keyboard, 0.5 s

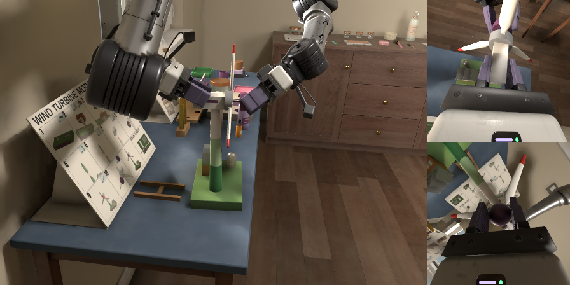R 91 315 873, -78 57 -27, -6 -49 -87, 42. L -17 299 883, 87 48 -5, -5 0 -100, 28. Base. Camera 581, 1 43 90, 100 -3 0

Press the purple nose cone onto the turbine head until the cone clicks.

R> d19 s1 x10 L> x11
